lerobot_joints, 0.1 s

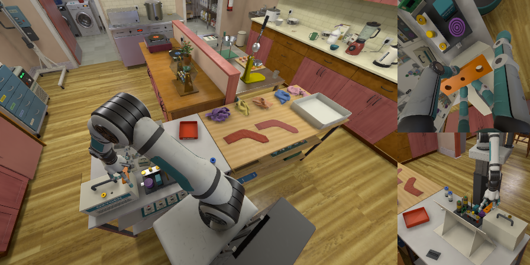R joints -27 44 98 0 38 -48, 551 254 221, 0 -1 -100, 25 97 -1, 35, tips 0 -26 146, 95 -31 143, 14 20 146, -14 20 146, -89 -29 145. Torso joints 896. Base. Camera 3 142 1018, 50 -40 -77, -62 -79 0
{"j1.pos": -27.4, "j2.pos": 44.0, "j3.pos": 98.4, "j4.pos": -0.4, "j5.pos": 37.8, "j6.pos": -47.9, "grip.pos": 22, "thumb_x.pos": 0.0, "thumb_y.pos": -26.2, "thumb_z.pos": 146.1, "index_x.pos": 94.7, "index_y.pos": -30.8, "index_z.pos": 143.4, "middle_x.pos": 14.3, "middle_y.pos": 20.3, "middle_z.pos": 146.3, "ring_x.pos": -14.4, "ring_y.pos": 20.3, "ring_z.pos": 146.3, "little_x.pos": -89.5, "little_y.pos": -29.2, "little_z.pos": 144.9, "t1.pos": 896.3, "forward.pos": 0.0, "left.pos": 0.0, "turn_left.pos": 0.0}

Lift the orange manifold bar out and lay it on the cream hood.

{"j1.pos": -28.7, "j2.pos": 46.0, "j3.pos": 95.6, "j4.pos": 0.0, "j5.pos": 38.3, "j6.pos": -46.9, "grip.pos": 12, "thumb_x.pos": 0.0, "thumb_y.pos": -10.5, "thumb_z.pos": 138.5, "index_x.pos": 99.9, "index_y.pos": -33.0, "index_z.pos": 139.7, "middle_x.pos": 8.2, "middle_y.pos": 7.3, "middle_z.pos": 140.2, "ring_x.pos": -7.7, "ring_y.pos": 8.1, "ring_z.pos": 140.2, "little_x.pos": -89.5, "little_y.pos": -29.3, "little_z.pos": 144.9, "t1.pos": 896.4, "forward.pos": 0.0, "left.pos": 0.0, "turn_left.pos": 0.0}
